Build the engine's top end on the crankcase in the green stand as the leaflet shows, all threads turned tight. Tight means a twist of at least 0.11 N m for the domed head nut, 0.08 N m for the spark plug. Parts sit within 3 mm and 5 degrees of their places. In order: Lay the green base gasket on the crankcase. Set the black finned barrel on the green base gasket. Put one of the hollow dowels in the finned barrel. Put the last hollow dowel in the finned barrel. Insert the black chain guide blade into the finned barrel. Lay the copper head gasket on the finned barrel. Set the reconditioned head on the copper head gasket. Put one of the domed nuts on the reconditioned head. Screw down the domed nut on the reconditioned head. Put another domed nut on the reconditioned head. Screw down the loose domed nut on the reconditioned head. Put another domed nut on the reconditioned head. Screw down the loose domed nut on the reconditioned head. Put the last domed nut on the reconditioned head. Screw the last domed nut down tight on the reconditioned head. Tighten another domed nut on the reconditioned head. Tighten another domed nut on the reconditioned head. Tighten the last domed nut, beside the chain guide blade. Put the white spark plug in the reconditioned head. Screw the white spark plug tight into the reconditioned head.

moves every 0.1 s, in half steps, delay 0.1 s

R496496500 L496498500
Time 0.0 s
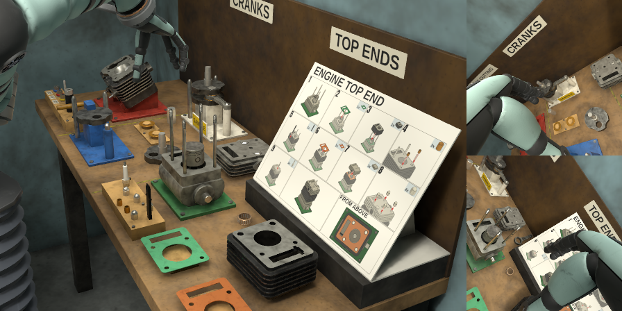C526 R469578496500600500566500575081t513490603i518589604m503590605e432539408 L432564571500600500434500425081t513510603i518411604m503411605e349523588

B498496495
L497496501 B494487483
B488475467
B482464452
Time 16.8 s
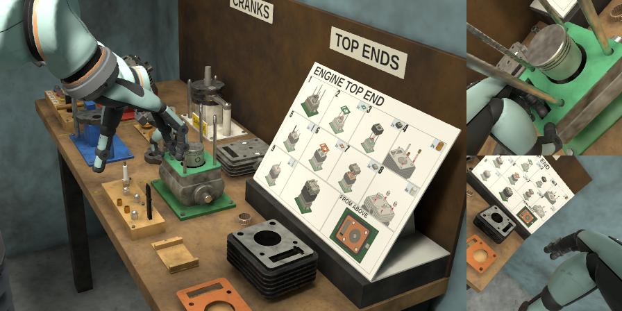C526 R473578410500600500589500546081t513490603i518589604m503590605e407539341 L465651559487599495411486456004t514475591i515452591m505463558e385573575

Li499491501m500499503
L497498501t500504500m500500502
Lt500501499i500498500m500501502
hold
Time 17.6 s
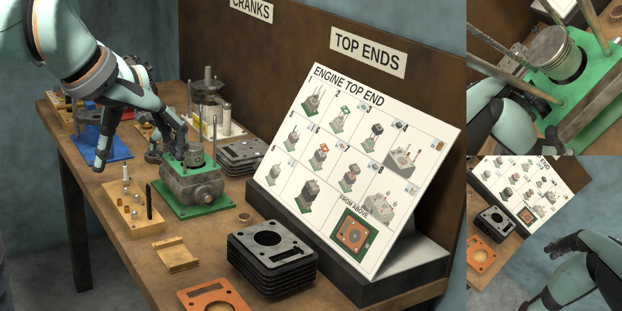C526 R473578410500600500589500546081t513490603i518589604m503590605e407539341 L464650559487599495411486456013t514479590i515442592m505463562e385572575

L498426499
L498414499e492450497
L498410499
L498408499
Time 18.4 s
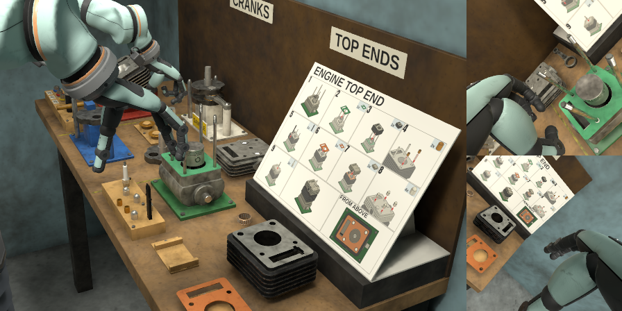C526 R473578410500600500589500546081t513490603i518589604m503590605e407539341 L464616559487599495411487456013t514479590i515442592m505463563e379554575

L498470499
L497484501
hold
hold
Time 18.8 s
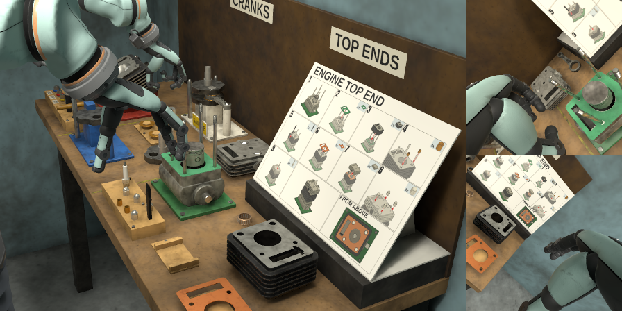C526 R473578410500600500589500546081t513490603i518589604m503590605e407539341 L464608558487599495411486456013t514479590i515442592m505463563e378551574

hold
B502497500
B508488500
B517476500
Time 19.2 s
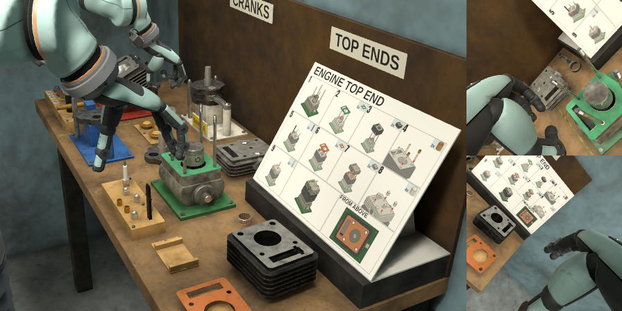C526 R473577410500600500589500546081t513490603i518589604m503590605e407539340 L465608558488599495411487456013t514479590i515442592m505463563e379551574

B525465500
B530457500
L511500493 B533454500
B532456500
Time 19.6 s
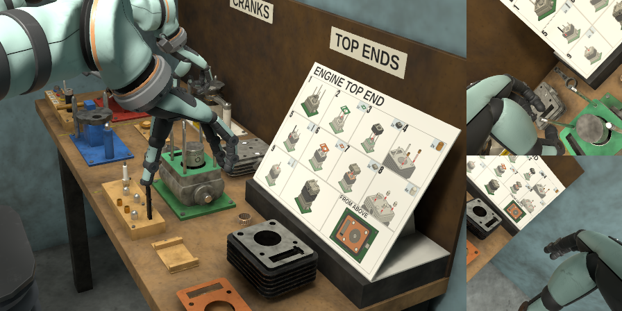C526 R492578400500600500589500546081t513490603i518589604m503590605e423539332 L483609549487599495411486456013t514479590i515442592m505463563e395551565

B527462499
B521470499
B513482500
hold
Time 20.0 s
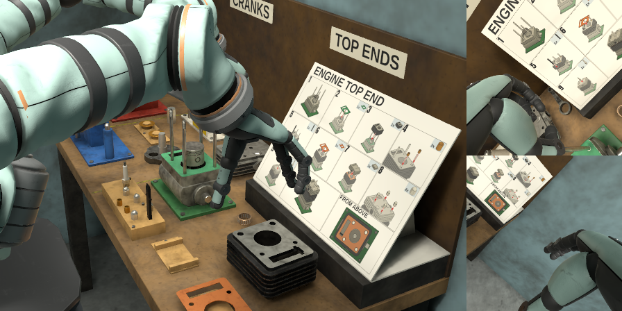C526 R509578391500600500589500546081t513490603i518589604m503590605e441539323 L501609539487599495411486456013t514479590i515442592m505463563e413551556

hold
hold
hold
hold
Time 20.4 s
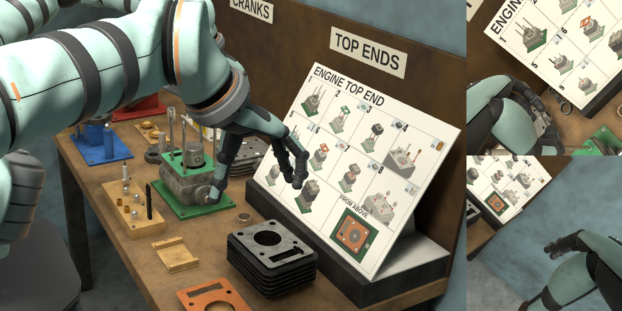C526 R508577392500600500589500546081t513490603i518589604m503590605e442538322 L499608540488599495411487456013t514479590i515442592m505463563e414551556

hold
hold
hold
hold
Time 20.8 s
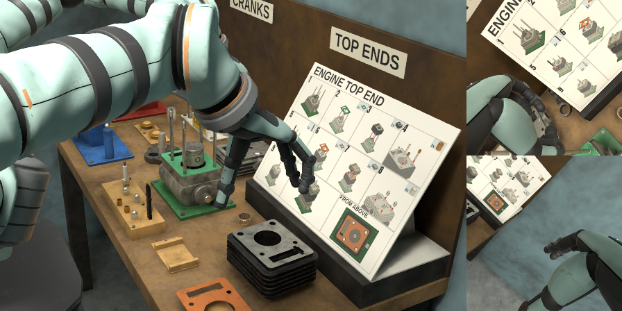C526 R510578391500600500589500546081t513490603i518589604m503590605e443539322 L501609540487599495411486456013t514479590i515442592m505463563e415551555

hold
Li500500501
Lt500503505i499495506m500500505
Lt500513512i501485512m499497521
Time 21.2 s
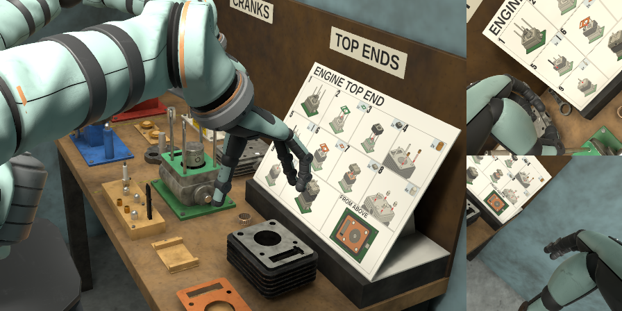C526 R509578391500600500589500546081t513490603i518589604m503590605e443539322 L501608540487599495411486456013t514479590i514442592m505463563e415551555

Lt501525513i501474511m499476537
Lt499527508i504478506m500456535
Li505485500m501455520
Lm501468506
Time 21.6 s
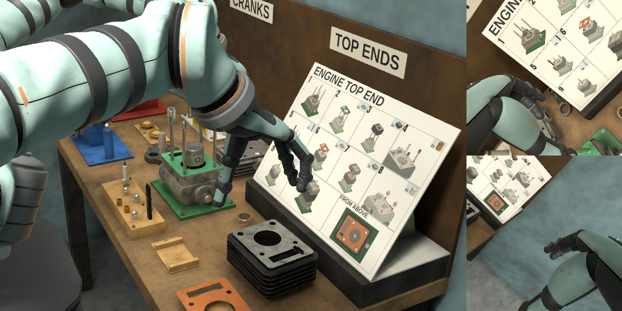C526 R509578391500600500589500546081t513490603i518589604m503590605e443539322 L501609540487599495411486456068t514505605i517415605m504433604e415551555

Lt499503499m501484500
Li501499500
hold
Lt500501500
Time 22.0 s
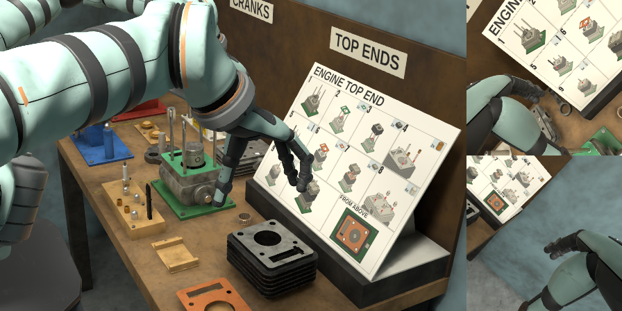C526 R509578391500600500589500546081t513490603i518589604m503590605e443539322 L501609540487599495411486456081t513510603i520411604m505410605e415551555

hold
L497484501
L497468501
L498452499
L498440499
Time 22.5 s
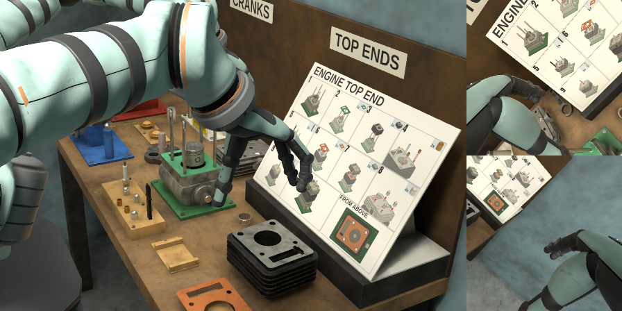C526 R509578391500600500589500546081t513490603i518589604m503590605e443539322 L501605540487599495411486456081t513511603i520411604m506410605e414550555

L497444501
L497458501
L497474501
hold
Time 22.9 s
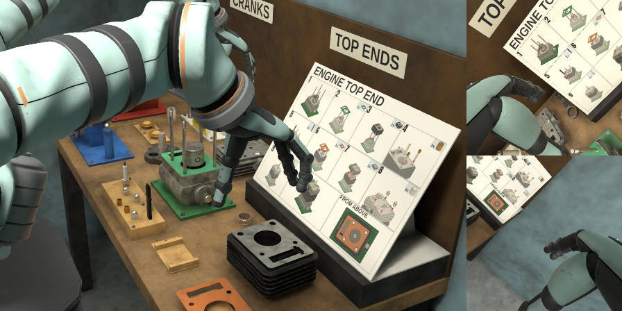C526 R509578391500600500589500546081t513490603i518589604m503590605e443539322 L501595540487599495411486457081t513511603i520411604m506410605e414546554

L497496501
hold
hold
L498496499501502498500
L506498499505506496500
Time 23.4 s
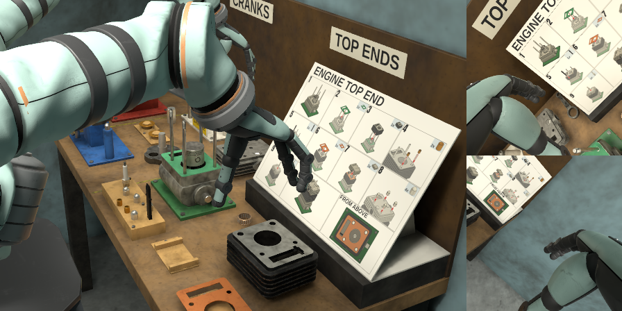C526 R509578391500600500589500546081t513490603i518589604m503590605e443539322 L501594540487599495411487457081t513511603i520411604m506410605e414545554

L518498497509512494500e511498493
L529498495515522488500e514500492
L542496489521530482500e516506493
L553496484527540477500e519508493
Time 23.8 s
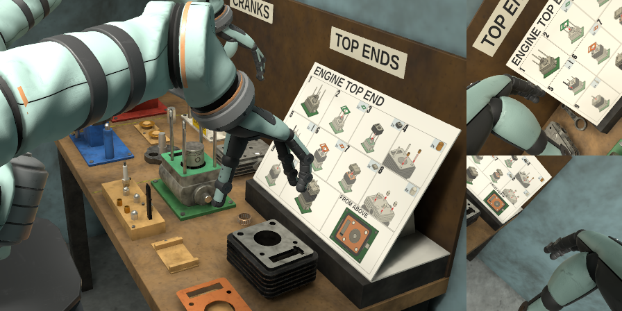C526 R509578391500600500589500546081t513490603i518589604m503590605e443539322 L506594539494600505405496468081t513511603i520411604m506410605e415545553

L562492477535550475500e526508488
L567488464543560470500e529512488
L573484449550570465500e533514485
L573482433558578464500e532512483
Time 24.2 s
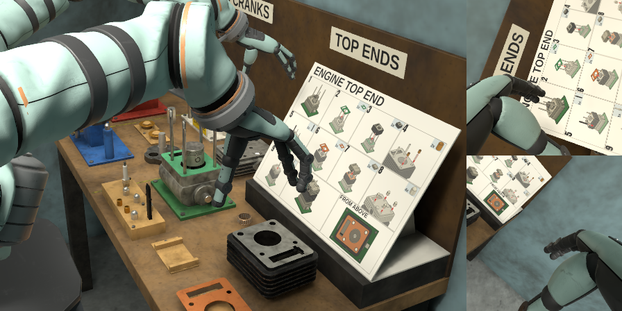C526 R509578391500600500589500546081t513490603i518589604m503590605e443539322 L522592534522593531402519511081t513511603i520411604m506410605e420547550

L571476417565584461500e534512479
L564470399568588456500e537512476
L552470384569590454500e540510471
L534474370572594453500e541512469
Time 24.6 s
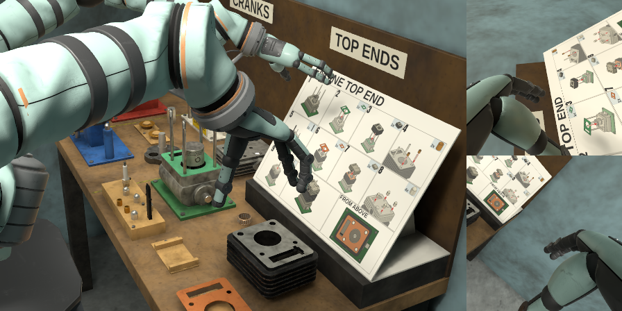C526 R509578391500600500589500546081t513490603i518589604m503590605e443539322 L539586514570559540438521576081t513511603i520411604m506410605e428549545

L515486363577596454500
L495506362576598458500
L475528371577598464500e539504456
Re504506500 L458552386580598470500e537512457
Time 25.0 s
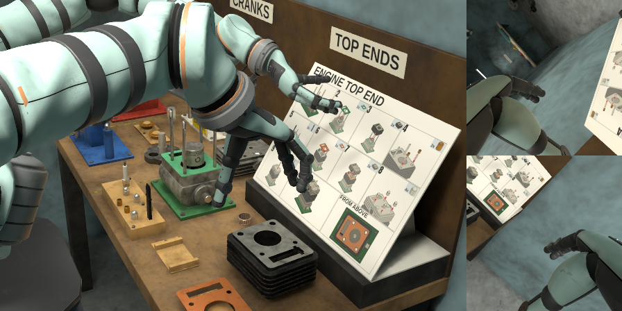C526 R509578391500600500589500546081t513490603i518589604m503590605e443538322 L543583483598518497507477597081t513511603i520411604m506410605e437550537

Re506504499 L443574410582598479500e536514454
L437586439582594486500e534510450
L435594468581586492500e530510453
L438592497578580500500e529510450
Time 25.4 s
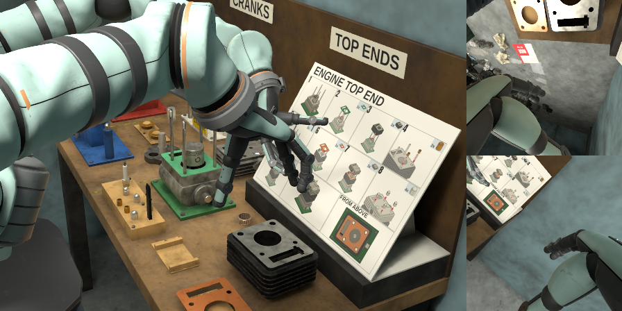C526 R509578391500600500589500546081t513490603i518589604m503590605e443539322 L531601463577524442553426540081t513511603i520411604m506410605e444552528

L446582522577572506500e528508449
L456568541575562509500e524508451
L464552550568552512500e522510455
L470536555562542513500e519506455
